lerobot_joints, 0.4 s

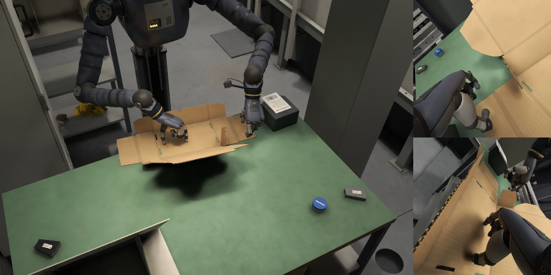R joints 23 30 -32 106 48 -68 -40, 520 -119 15, 29 -8 -95, 31 95 1, 47, tips 9 5 124, 12 90 125, 6 44 72, -10 41 65, -21 40 58. L joints 59 34 -63 84 56 -66 32, 619 140 53, -17 -10 -98, -96 25 14, 31, tips 16 -15 108, 16 -78 109, 6 -43 75, -10 -40 66, -21 -39 60. Torso joints 762. Base. Camera 1567 -478 1150, -63 30 -71, 43 90 0
{"right_j1.pos": 23.3, "right_j2.pos": 29.6, "right_j3.pos": -31.8, "right_j4.pos": 106.2, "right_j5.pos": 47.8, "right_j6.pos": -68.5, "right_j7.pos": -40.2, "right_grip.pos": 49, "right_thumb_x.pos": 8.9, "right_thumb_y.pos": 5.0, "right_thumb_z.pos": 123.8, "right_index_x.pos": 11.9, "right_index_y.pos": 90.3, "right_index_z.pos": 125.4, "right_middle_x.pos": 6.2, "right_middle_y.pos": 43.6, "right_middle_z.pos": 72.1, "right_ring_x.pos": -10.0, "right_ring_y.pos": 40.9, "right_ring_z.pos": 64.5, "right_little_x.pos": -21.5, "right_little_y.pos": 39.6, "right_little_z.pos": 58.2, "left_j1.pos": 58.7, "left_j2.pos": 34.2, "left_j3.pos": -63.5, "left_j4.pos": 83.6, "left_j5.pos": 55.8, "left_j6.pos": -65.5, "left_j7.pos": 32.5, "left_grip.pos": 32, "left_thumb_x.pos": 15.7, "left_thumb_y.pos": -14.8, "left_thumb_z.pos": 108.5, "left_index_x.pos": 15.9, "left_index_y.pos": -78.4, "left_index_z.pos": 108.6, "left_middle_x.pos": 6.3, "left_middle_y.pos": -43.3, "left_middle_z.pos": 74.8, "left_ring_x.pos": -9.6, "left_ring_y.pos": -40.2, "left_ring_z.pos": 66.5, "left_little_x.pos": -21.4, "left_little_y.pos": -39.1, "left_little_z.pos": 60.0, "t1.pos": 762.1, "forward.pos": 0.0, "left.pos": 0.0, "turn_left.pos": 0.0}

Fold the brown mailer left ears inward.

{"right_j1.pos": 22.9, "right_j2.pos": 28.7, "right_j3.pos": -31.6, "right_j4.pos": 105.2, "right_j5.pos": 45.1, "right_j6.pos": -69.0, "right_j7.pos": -36.5, "right_grip.pos": 52, "right_thumb_x.pos": 15.0, "right_thumb_y.pos": 3.0, "right_thumb_z.pos": 124.4, "right_index_x.pos": 14.6, "right_index_y.pos": 90.6, "right_index_z.pos": 125.9, "right_middle_x.pos": 6.2, "right_middle_y.pos": 43.6, "right_middle_z.pos": 72.3, "right_ring_x.pos": -10.1, "right_ring_y.pos": 40.9, "right_ring_z.pos": 63.8, "right_little_x.pos": -21.1, "right_little_y.pos": 39.7, "right_little_z.pos": 57.8, "left_j1.pos": 55.4, "left_j2.pos": 31.4, "left_j3.pos": -64.3, "left_j4.pos": 77.1, "left_j5.pos": 54.8, "left_j6.pos": -60.6, "left_j7.pos": 29.2, "left_grip.pos": 28, "left_thumb_x.pos": 16.3, "left_thumb_y.pos": -17.9, "left_thumb_z.pos": 107.1, "left_index_x.pos": 16.1, "left_index_y.pos": -75.5, "left_index_z.pos": 107.8, "left_middle_x.pos": 6.3, "left_middle_y.pos": -43.3, "left_middle_z.pos": 73.8, "left_ring_x.pos": -9.7, "left_ring_y.pos": -39.6, "left_ring_z.pos": 66.0, "left_little_x.pos": -21.4, "left_little_y.pos": -39.1, "left_little_z.pos": 59.0, "t1.pos": 761.3, "forward.pos": 0.1, "left.pos": 0.0, "turn_left.pos": 0.0}
